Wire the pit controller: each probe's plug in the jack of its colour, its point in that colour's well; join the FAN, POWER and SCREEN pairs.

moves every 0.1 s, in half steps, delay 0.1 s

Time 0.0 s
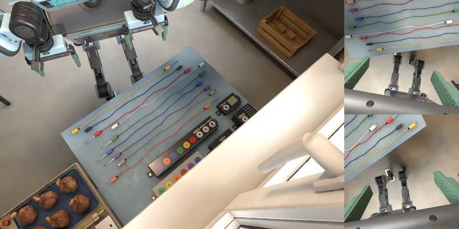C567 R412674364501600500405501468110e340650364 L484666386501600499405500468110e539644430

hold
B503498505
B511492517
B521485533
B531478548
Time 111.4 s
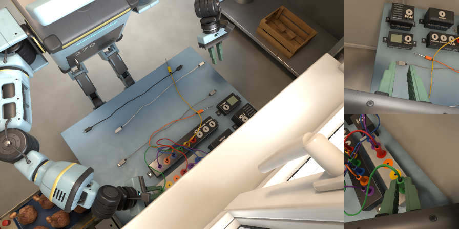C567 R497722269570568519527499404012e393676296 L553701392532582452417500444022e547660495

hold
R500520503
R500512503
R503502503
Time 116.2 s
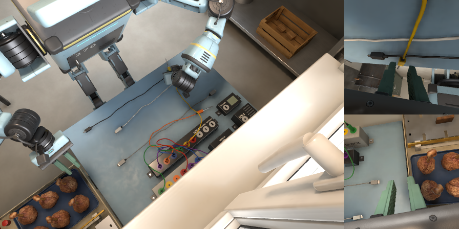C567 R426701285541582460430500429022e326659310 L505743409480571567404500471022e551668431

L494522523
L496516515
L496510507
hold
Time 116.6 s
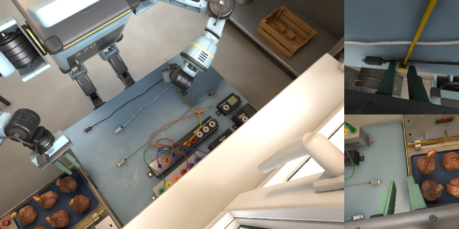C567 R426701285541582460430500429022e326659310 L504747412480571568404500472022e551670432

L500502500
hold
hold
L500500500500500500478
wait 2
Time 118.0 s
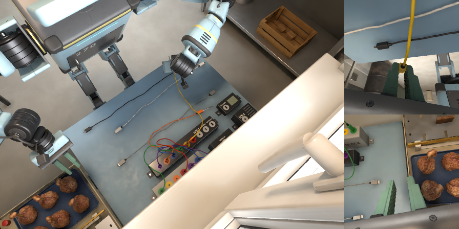C567 R426701285541582460430500429022e326659310 L507725403487587547401492488012e553656441

L498426408462520502500e490460487
L490440396461520504500e486470470
L488446389461520504500e484474463
L487450386463520504500e484476463
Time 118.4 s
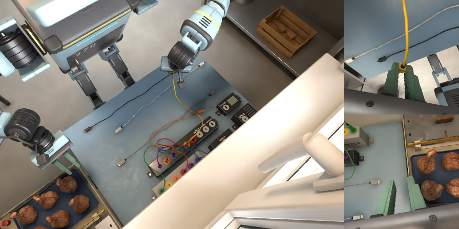C567 R426701285541582460430500429022e326659310 L505713383490596525401489504012e550649435

L487448386463518504500
L485448386462518502500
L485448386462518502500
L486448388462518502500e481490464
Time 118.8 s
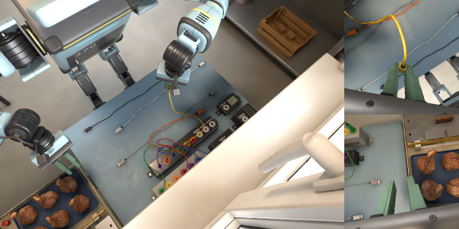C567 R426701285541582460430500429022e326659310 L502701358490599499403490522012e546645426

L486446388461520504500e480488465
L485446386461520504500e476490460
L485446386463518504500
L485446386463518504500
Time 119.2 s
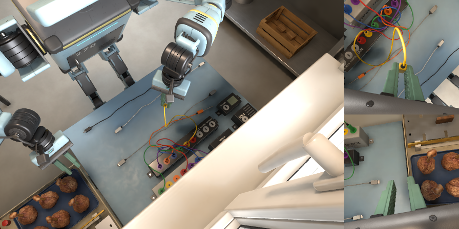C567 R426701285541582460430500429022e326659310 L499687330484594471408497540012e541643417

L485444386462518502500
L485444386461518504500
L485444386461520504500e467508455
L487454386461518504500
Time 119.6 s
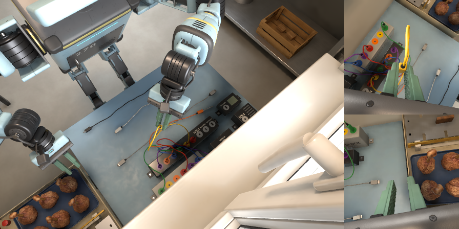C567 R426701285541582460430500429022e326659310 L495676308477584451414506551012e534645407

L493478386461516504500
L504514392466512506500
L517558416482504506500
L525592441495496506500e475558467
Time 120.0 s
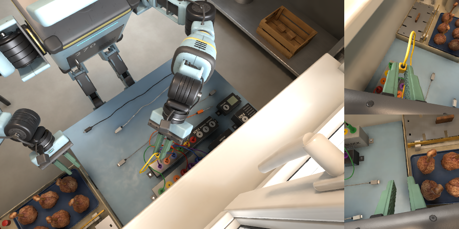C567 R426701285541582460430500429022e326659310 L496678286469571437419515556012e526655396

R500500500 L529606459502492507500e479556475
L528604469505490507500e478556479
L525592476505488509500e480552484
L520578482505486512500e483540486
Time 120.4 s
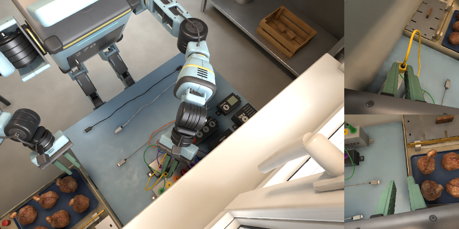C567 R426701285541582460430500429022e326659310 L502700278469570436414508551012e521667391

L515560489505486512500
L511538493505488509500
L504520498503492505500
hold
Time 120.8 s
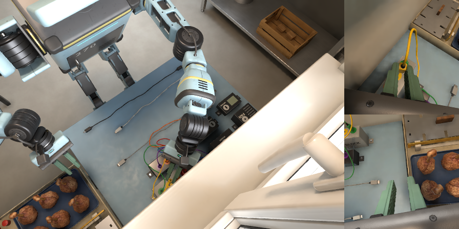C567 R426701285541582460430500429022e326659310 L504709277469570436410500544012e519672389

hold
L500500500
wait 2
L500510497
L498518496
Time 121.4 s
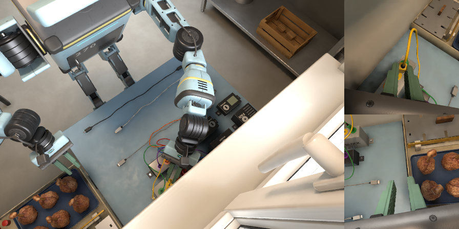C567 R426701285541582460430500429022e326659310 L504709277469570436410500543012e519672389

L498518496
L500512497
L500512500
L500514500
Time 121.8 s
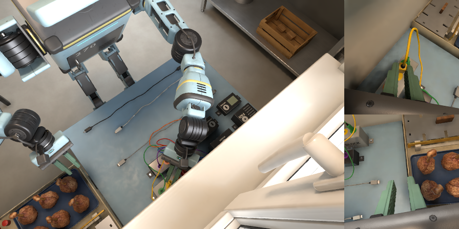C567 R426701285541582460430500429022e326659310 L504713276469570436410500543012e518674389

L500512500
hold
hold
L500520500
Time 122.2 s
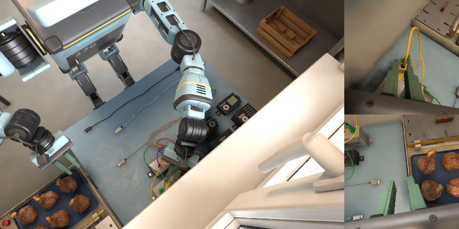C567 R426701285541582460430500429022e326659310 L504715276469571436410500543012e517675389

L500542500
L501552498
L502556501
L502558501
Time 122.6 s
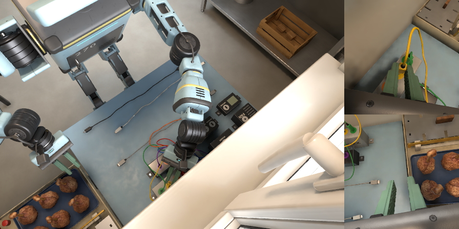C567 R425701285541582460430500429022e326659310 L503722276469570435410500543012e516680388

L502558501
L503540503
L503530503
L503524503
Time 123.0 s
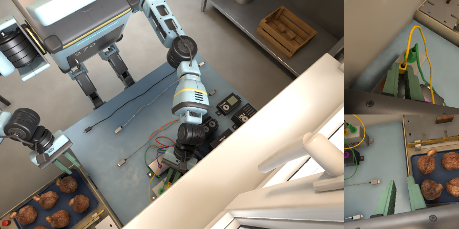C567 R425701285541582460430500429022e326659310 L503727276469569435410500543012e515682388

L503514503
L503506503
L503498503
L503496503
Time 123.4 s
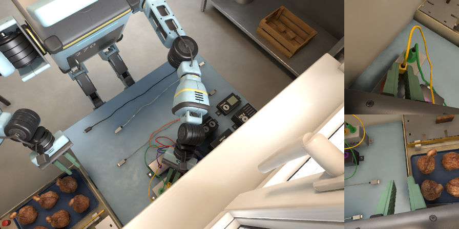C567 R425701285541582460430500429022e326659310 L503727276469569435410500543012e515682388

hold
hold
L502496504501500498510
hold
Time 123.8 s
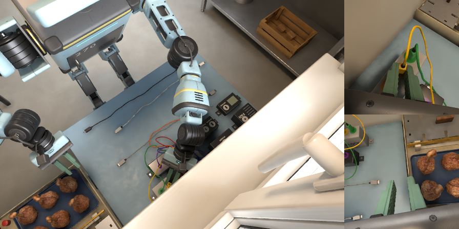C567 R426701285541582460430500429022e326659310 L503726276469570436410500543022e515682388

hold
hold
L501500498
hold
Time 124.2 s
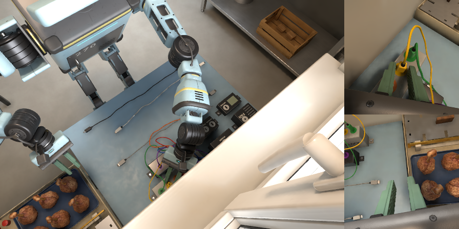C567 R426701285541582460430500429022e326659310 L504726276470570436410501543022e516681388

hold
hold
L507484514e527486514
L513470529e551478529
L517462542
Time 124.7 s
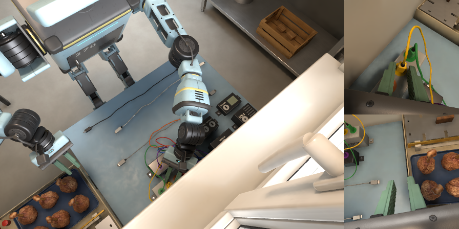C567 R425701284541582460430500429022e326659310 L505723278470570436410501543022e521679392

L513462550503502500500
L505466563516508487500
L496478580530516473500
L490484598539522462500e520428519
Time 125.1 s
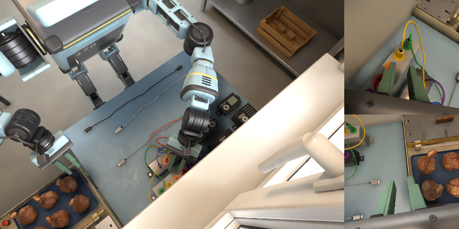C567 R426701285541582460430500429022e326659310 L507716290472577442412503547022e531670400

L491488615544524456500e513422513
L503496619547524453500e505430512
L520508615548524454500e498446506
Re498506499 L538520609549526453500e494458501
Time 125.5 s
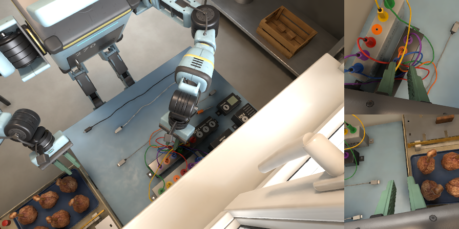C567 R425701285541582460430500429022e326659310 L506714314494596474424513564022e533656403

L553530603549526453500e492470501
L564538602549526453500e494484498
L569538598549526453500e492490494
R500500500 L569540590548524454500e489498488
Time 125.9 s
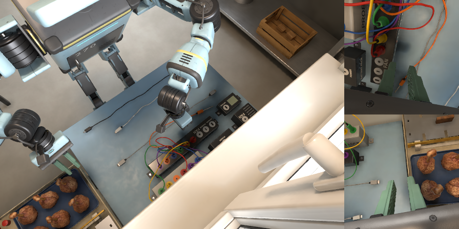C567 R425701285541582460430500429022e326660310 L518721337527596507442511581022e533651403

L562544576544522459500e487506484
L547552557531516471500
L530554535516508484500
L518552522
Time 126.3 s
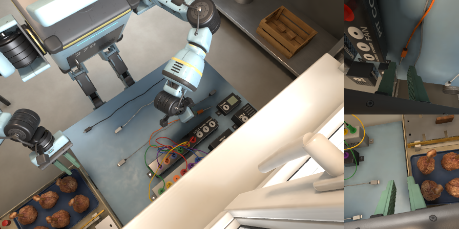C567 R425701285541582460430500429022e326659310 L530731352553581525456501590022e532655401

L510540510501502498500
L503524503
hold
hold
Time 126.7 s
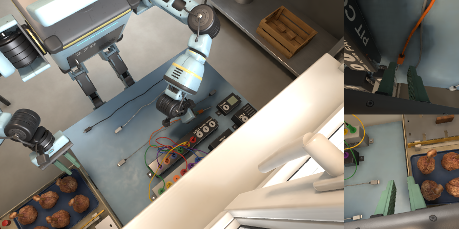C567 R425701285541582460430500429022e326659310 L532739354554580526457500590022e532658401

L500500500
L502502501
L510512503
L519522508
L524526509
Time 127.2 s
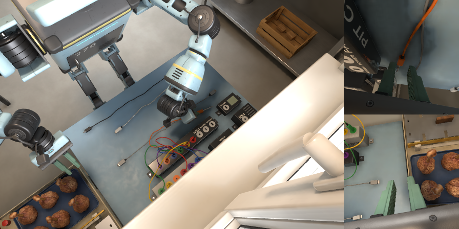C567 R425701285541582460430500429022e326659310 L534741355554580526457500590022e533660402

L524526509500502500500
L518524507
L512520505e502504501
L506512502
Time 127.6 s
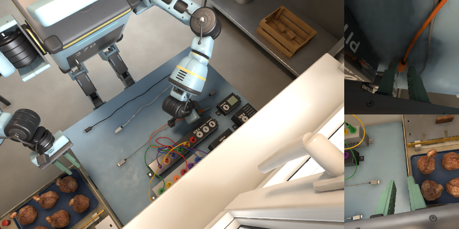C567 R426701285541582460430500429022e326660310 L538746356554580525458500591022e535662403

L502504501
hold
hold
hold
L500500500500500500478
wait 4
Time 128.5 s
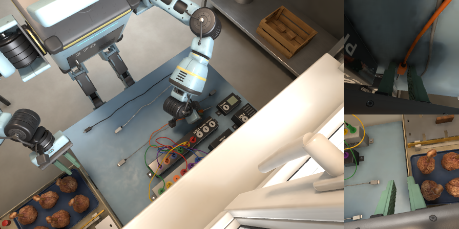C567 R425701285541582460430500429022e326660310 L538747356554580525458500591022e535662403

hold
hold
hold
L500488500496496502500
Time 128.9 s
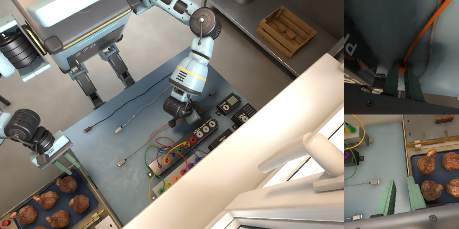C567 R425701285541582460430500429022e326660310 L538747356554580525457501590012e535662403

L498468499488492505500
L497442495477488509500
L494420492467482515500
L485406480461478519500e530446558
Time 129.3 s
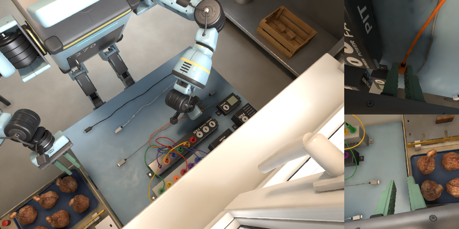C567 R425701285541582460430500429022e326660310 L538735355547587516449512585012e540655411

L475400464455476520500e521448551
L464402447454474522500
L453412431454474522500
L448422418454474522500
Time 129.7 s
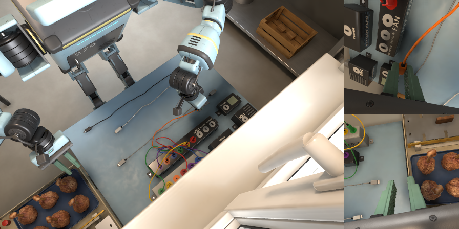C567 R425701285541582460430500429022e326659310 L530714344531595491431529566012e543646419

L445424413455474520500e486480489
L445424413455476520500e483480483
L446424414454476519500e482484480
L446422414454476519500e481484479
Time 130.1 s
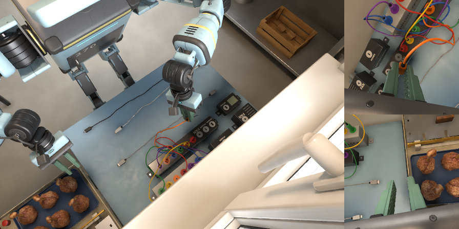C567 R425701285541582460430500429022e326660310 L518697325521591464416536540012e539642416

L446424414455476520500
L449422414455476520500
L449422414454476519500
L453434412452474520500
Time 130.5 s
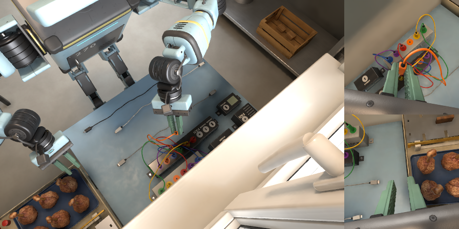C567 R425701285541582460430500429022e326660310 L506680306518577438406531512012e533640409

L460456410450472523500e468506461
L479502418459476521500e475526461
L504556436479484513500e484548463
L522596454492490509500
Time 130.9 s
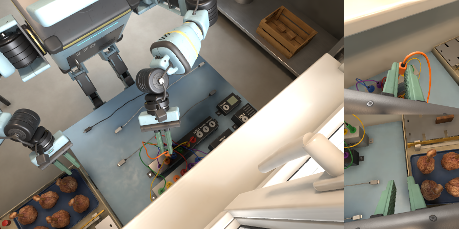C567 R425701285541582460430500429022e326659310 L501680289520560423402517488012e528646400

L529610464496494507500
L530604476498492509500
L525588485497488513500e501554493
L520570491496488515500
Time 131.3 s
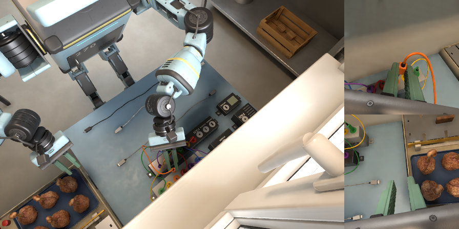C567 R426701285541582460430500429022e326660310 L507701283520560422402508481012e528660396

L515552497496490515500
L511534499498492512500
L506516499
hold
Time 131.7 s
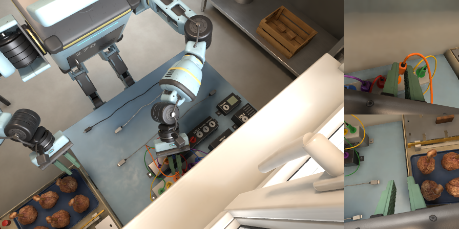C567 R426701285541582460430500429022e326660310 L510709282520560422403500476012e528666396

hold
hold
hold
hold
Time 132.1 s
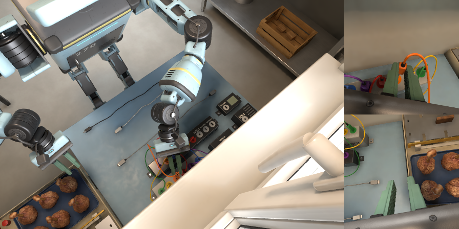C567 R425701285541582460430500429022e326660310 L510709282520560422403500476012e528666396

hold
hold
hold
hold
L502504494
